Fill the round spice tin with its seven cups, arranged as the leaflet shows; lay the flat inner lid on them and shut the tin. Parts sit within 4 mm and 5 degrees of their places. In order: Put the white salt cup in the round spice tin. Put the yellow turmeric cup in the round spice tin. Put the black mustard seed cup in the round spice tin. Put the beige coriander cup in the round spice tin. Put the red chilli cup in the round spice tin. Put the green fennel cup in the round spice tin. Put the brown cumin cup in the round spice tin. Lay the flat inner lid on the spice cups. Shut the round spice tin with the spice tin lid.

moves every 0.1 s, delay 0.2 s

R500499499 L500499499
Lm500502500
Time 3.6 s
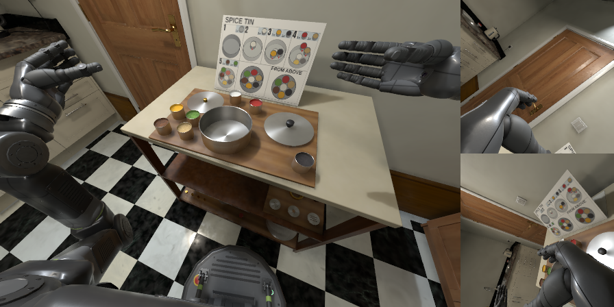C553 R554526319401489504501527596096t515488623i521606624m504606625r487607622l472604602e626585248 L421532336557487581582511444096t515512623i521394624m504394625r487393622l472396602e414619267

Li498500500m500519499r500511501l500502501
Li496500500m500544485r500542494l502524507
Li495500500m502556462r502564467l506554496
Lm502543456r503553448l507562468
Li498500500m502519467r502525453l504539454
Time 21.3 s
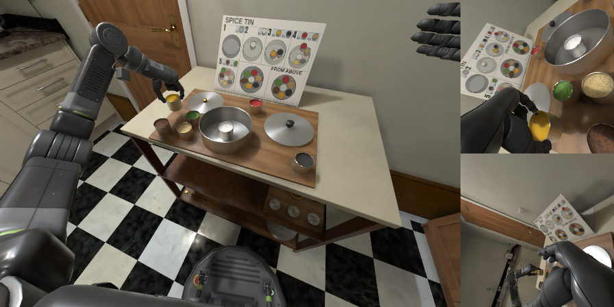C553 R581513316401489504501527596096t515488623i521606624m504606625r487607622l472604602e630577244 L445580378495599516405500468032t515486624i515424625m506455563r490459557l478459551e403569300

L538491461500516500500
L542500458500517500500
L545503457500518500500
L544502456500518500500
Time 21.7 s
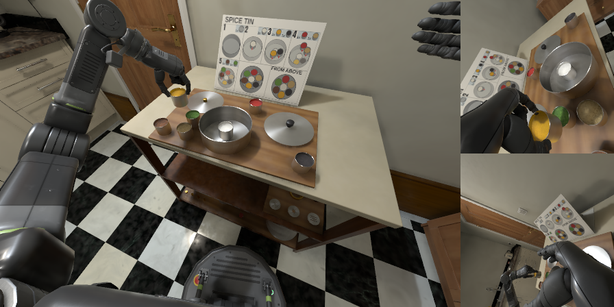C553 R581513316401489504501527596096t515488623i521606624m504606625r487607622l472604602e630577244 L457572366497598517401500485031t515486624i515423625m506455563r490458556l478458551e404565301

L544502456499518500500
L543502457499517499500
L544503457499517499500
L538503462500516499500
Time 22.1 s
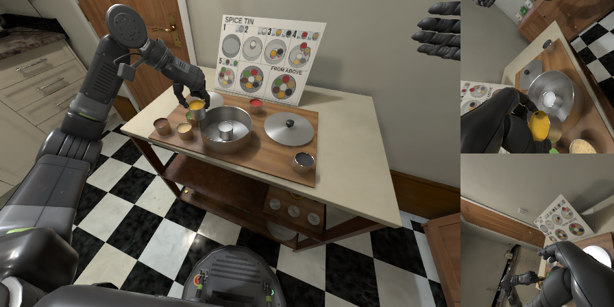C553 R581513316401489504501527596096t515488623i521606624m504606625r487607622l472604602e630577244 L475573350501598518400499509031t515486624i515423625m506455563r490458556l478458551e407570302

L528501471500512500500
L516500483500507500500
L506499492
L501499497499501499500
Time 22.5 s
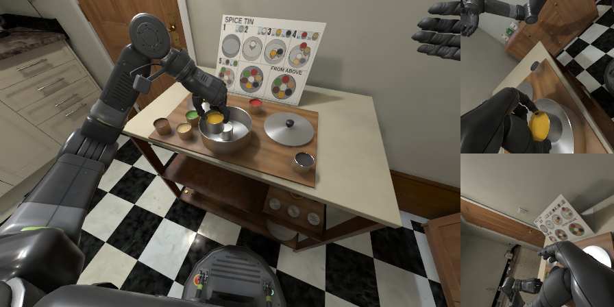C553 R581513316401489504501527596096t515488623i521606624m504606625r487607622l472604602e630577244 L489574336504598517404499528031t515486624i515423625m506455563r490458556l478458551e414573305

L499499499
hold
hold
hold
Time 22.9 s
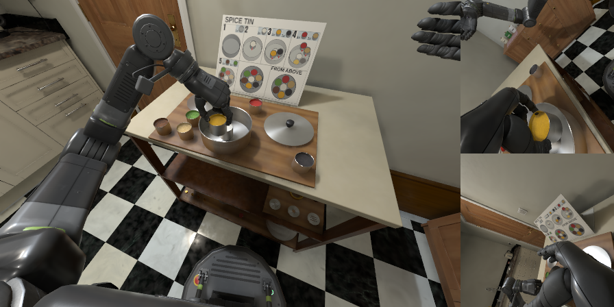C553 R581513316401489504501527596096t515488623i521606624m504606625r487607622l472604602e630577244 L490574335505599516404500529031t515486624i515423625m506455563r490458556l478458551e415573305

L499508499
L498517500
L498526500e492512493
L498527499
L499528499
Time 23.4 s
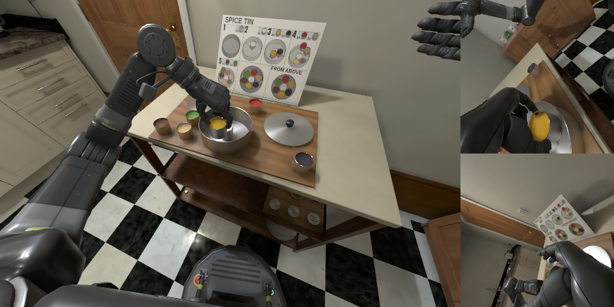C553 R581513316401489504501528596096t515488623i521606624m504606625r487607622l472604602e630577244 L490580336505599516404500529031t515486624i515423625m506455563r490458556l478458551e413577303

L499526499
L499522499
L499516499
L499507499
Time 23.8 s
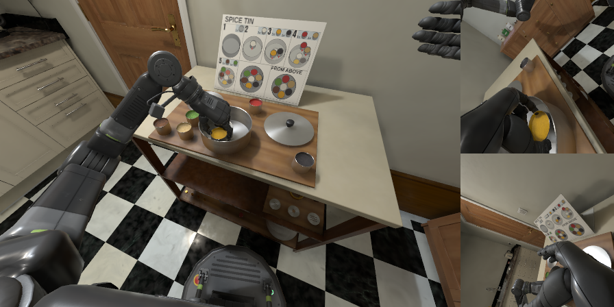C553 R581513316401489504501527596096t515488623i521606624m504606625r487607622l472604602e630577244 L490590335505599516404500529031t515486624i515423625m506455563r490458556l478458551e411581301

L499503499
hold
hold
hold
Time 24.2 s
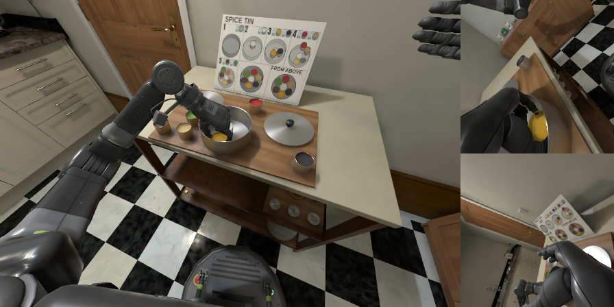C553 R581513316401489504501527596096t515488623i521606624m504606625r487607622l472604602e630577244 L490593335505599516404500529031t515486624i515423625m506455563r490458556l478458551e411583299

Lt500494499i500506499
L499499499t501500500i500501500
Lt500501500i500499500
Lt500501500i500498500
Lt499502500i500498500
Lt500503500i500497500
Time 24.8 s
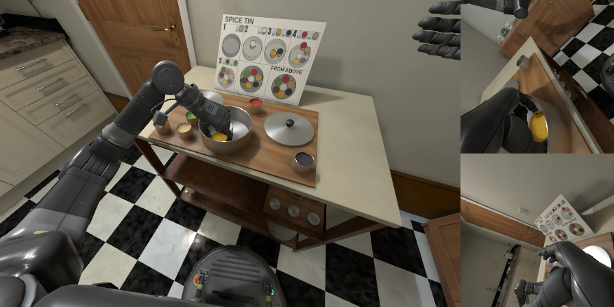C553 R581513316401489504501528596096t515488623i521606624m504606625r487607622l472604602e630577244 L490593335505599516404500529034t515487624i515422625m506455563r490458556l478458551e411583299

hold
L499494500t500501500i500498500m500501504r500500503l500501503
L499483499t500499500m500502507r500501504
L499470499m500502508r500502508l501502506
L500459498m500500506l500501503
L509461496500497500500t500504500i501495500m500499505l500500503
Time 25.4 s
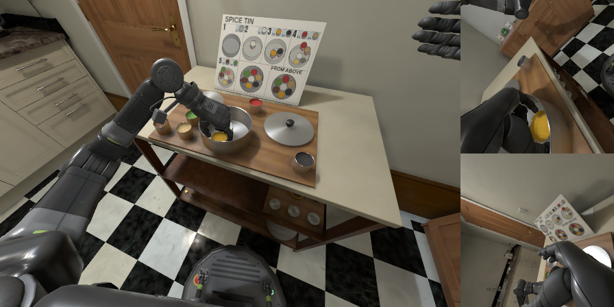C553 R581513316401489504501528596096t515488623i521606624m504606625r487607622l472604602e630577244 L490591336505598516404500529037t515490624i515418625m506457566r490458558l478459553e411582300

L525472491498493500500t500504500r500500502l500500502
L539486486497488500500i500496500r500500502
L549495483496486500500
L552501481496485500500l501500501
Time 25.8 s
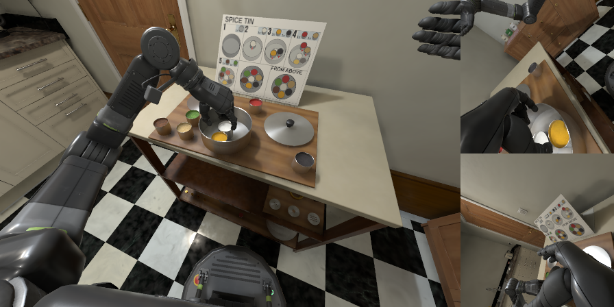C553 R581513316401489504501527596096t515488623i521606624m504606625r487607622l472604602e630577244 L494577334505599516403500525041t515491624i515415625m506457573r490460564l478460557e416575305

L553503481496484499500
L552504481496484499500
L553504481496484499500l500501501
L552506481496484500500
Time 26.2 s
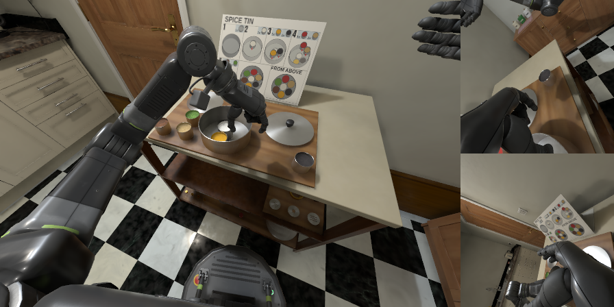C553 R581513316401489504501528596096t515488623i521606624m504606625r487607622l472604602e630577244 L514577327501599511400501505043t515493624i515414625m506456574r490460566l479460558e429574309

L552509481496484499500
L549514482497484499500
L547519483497485499500
L539519486497487499500
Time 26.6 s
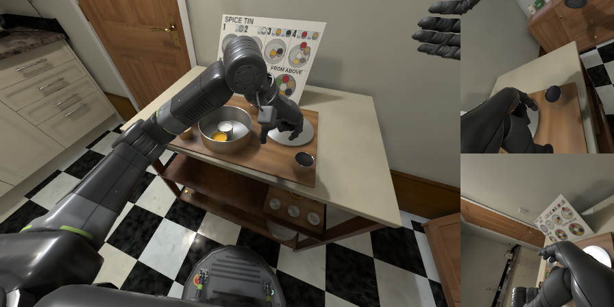C553 R581513316401489504501527596096t515488623i521606624m504606625r487607622l472604602e630577244 L535580321500600505401501484043t515493624i515414625m506456574r490460566l479461559e445573311

L528516490497490499500
L516510494499494499500
L506504497500497500500
hold
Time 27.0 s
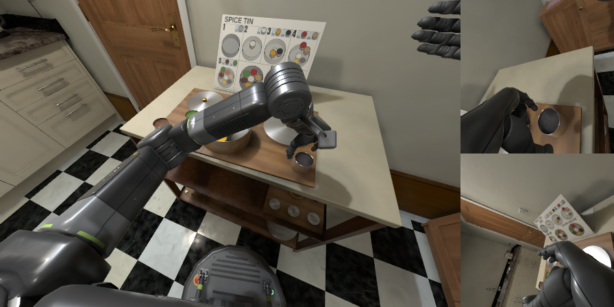C553 R581513316401489504501527596096t515488623i521606624m504606625r487607622l472604602e630577244 L552588315500600500406500465043t515493624i515414625m506456574r490460566l479461559e459576309

hold
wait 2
L499505498
L499511498t500498500i500502500
L499514498t500495500i500504500r500500499
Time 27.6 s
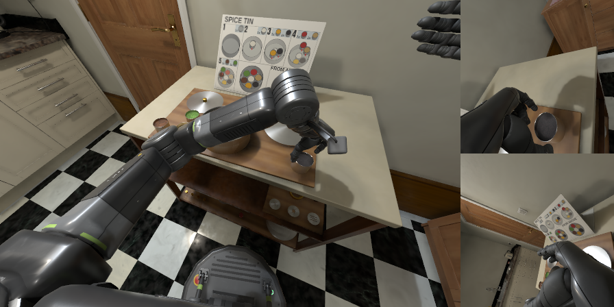C553 R581513316401489504501527596096t515488623i521606624m504606625r487607622l472604602e630577244 L553588315500600500407500464043t515493624i515414625m506456574r490460566l479461559e460576309

L499511499t500498500i500502500r500499500
L499507499t500495500i500505500
L499503500t500496500i500505500
hold
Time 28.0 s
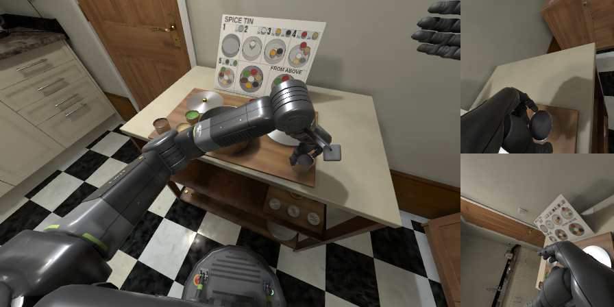C553 R581513316401489504501528596096t515488623i521606624m504606625r487607622l472604602e630577244 L553594314500600500407500464039t515490624i515416625m506456574r490460566l479461559e459579308

Lt500496500i500505500
Li500501500r500501500
Lt500501500
Lt500496500i501505500r500500499
Lt500492499i501510499m500500497r500500497l501500498
Lt500489499i501512499
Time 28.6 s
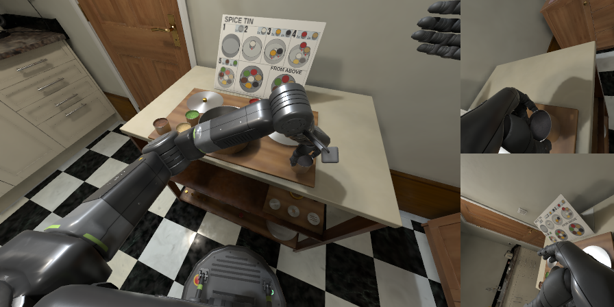C553 R581513316401489504501527596096t515488623i521606624m504606625r487607622l472604602e630577244 L553594314500600500407500464032t515486624i515421626m506456574r490460566l479461559e459579308

L499493499t501489499m500500497r500500497l501499497
L499483499t501488499i501513498m500500497r500500497l501500497
L499467499t501487499m500500497r500500497e506478505
L499453499m500500497r500500497l500500498e504461510
L493450502500498500500i501512498m500500497r500500497l500500498e499457510
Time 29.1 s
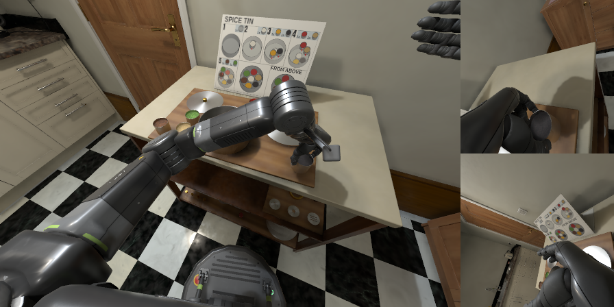C553 R581513316401489504501528596096t515488623i521606624m504606625r487607622l472604602e630577244 L553592314500600500407500464031t515485624i515423626m506456570r490460562l479461556e459578308

L481457508500495500500
L467470515500491500500m500500497r500499497l500499498
L456486520500488500500
L451498523500486500500m500500497
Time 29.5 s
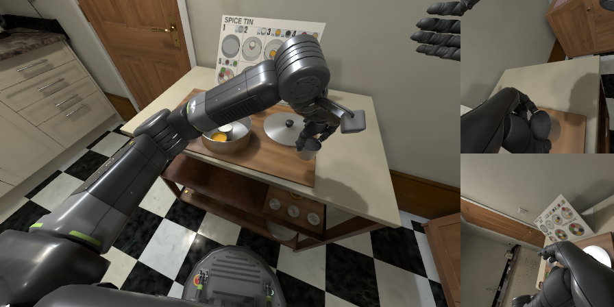C553 R581513316401489504501527596096t515488623i521606624m504606625r487607622l472604602e629577245 L549574317500600500409500460031t515485625i515423625m506456566r491460559l479461553e456563313

L449503524500486500500m500499498r499499499l500499499
L448502525500486500500
L449502524500486500500
L449502524500486500500r500499499l500499499
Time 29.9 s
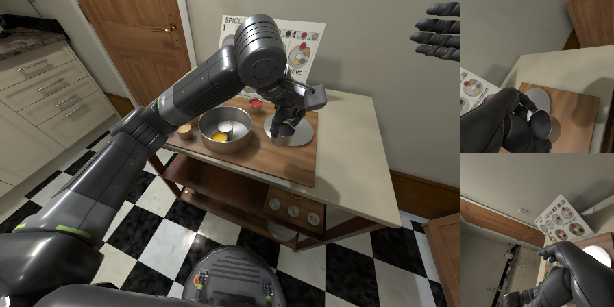C553 R581513316401489504501528596096t515488623i521606624m504606625r487607622l472604602e630577244 L532572324500600500416500445031t515485625i515423625m506456563r490459557l479459552e444565313

L450503523500486500500
L456502521500488500500
L467501515500491501500
L480500509500494501500
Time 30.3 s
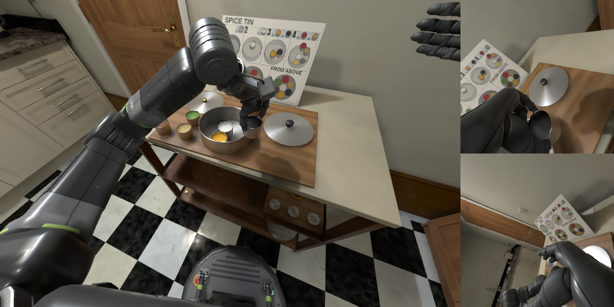C553 R581513316401489504501528596096t515488623i521606624m504606625r487607622l472604602e630577244 L513574334501600500428501431031t515485625i515423625m506455563r490458556l478458551e428568311

L491499503
hold
hold
hold
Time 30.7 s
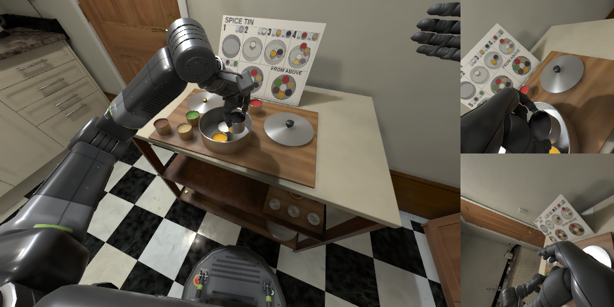C553 R581513316401489504501528596096t515488623i521606624m504606625r487607622l472604602e630577244 L504574339500600500435500424031t515485625i515423625m506455563r490458556l478458551e422568309

L499507500
L499517500
L499526499
L499528499e492514494
